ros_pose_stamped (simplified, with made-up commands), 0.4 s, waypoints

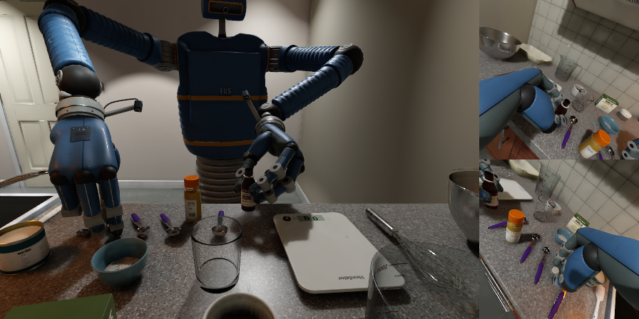R 852 -346 937, -1 0 -100, 97 24 -1, 19, tips 26 48 198, 42 100 200, 11 87 197, -18 69 90. L 850 -32 990, 49 -67 -56, -81 -58 -2, 26, tips 27 -46 198, 42 -98 199, 11 -98 199, -18 -68 91. Camera 1339 -153 1214, -94 17 -30, 18 98 1
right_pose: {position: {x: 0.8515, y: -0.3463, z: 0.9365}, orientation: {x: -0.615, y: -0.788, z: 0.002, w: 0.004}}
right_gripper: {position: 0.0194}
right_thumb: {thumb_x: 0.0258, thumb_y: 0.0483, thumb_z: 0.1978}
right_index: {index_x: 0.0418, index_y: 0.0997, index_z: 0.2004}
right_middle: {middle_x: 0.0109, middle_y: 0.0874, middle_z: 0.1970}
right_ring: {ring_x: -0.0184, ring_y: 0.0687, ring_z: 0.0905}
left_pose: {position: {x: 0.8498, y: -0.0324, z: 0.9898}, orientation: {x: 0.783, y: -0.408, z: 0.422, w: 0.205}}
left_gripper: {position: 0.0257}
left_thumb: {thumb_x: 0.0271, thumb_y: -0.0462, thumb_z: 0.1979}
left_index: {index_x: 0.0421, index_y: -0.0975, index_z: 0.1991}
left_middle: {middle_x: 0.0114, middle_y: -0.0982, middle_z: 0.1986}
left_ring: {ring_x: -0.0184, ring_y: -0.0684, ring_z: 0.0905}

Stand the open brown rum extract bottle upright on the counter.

right_pose: {position: {x: 0.8514, y: -0.3463, z: 0.9365}, orientation: {x: -0.615, y: -0.788, z: 0.002, w: 0.004}}
right_gripper: {position: 0.0368}
right_thumb: {thumb_x: 0.0268, thumb_y: 0.0433, thumb_z: 0.1978}
right_index: {index_x: 0.0417, index_y: 0.1065, index_z: 0.1996}
right_middle: {middle_x: 0.0109, middle_y: 0.1054, middle_z: 0.1990}
right_ring: {ring_x: -0.0184, ring_y: 0.0649, ring_z: 0.1048}
left_pose: {position: {x: 0.8507, y: -0.0347, z: 0.9656}, orientation: {x: 0.783, y: -0.408, z: 0.423, w: 0.204}}
left_gripper: {position: 0.0112}
left_thumb: {thumb_x: 0.0297, thumb_y: -0.0792, thumb_z: 0.1873}
left_index: {index_x: 0.0391, index_y: -0.0815, index_z: 0.1936}
left_middle: {middle_x: 0.0094, middle_y: -0.0795, middle_z: 0.1900}
left_ring: {ring_x: -0.0184, ring_y: -0.0677, ring_z: 0.0907}
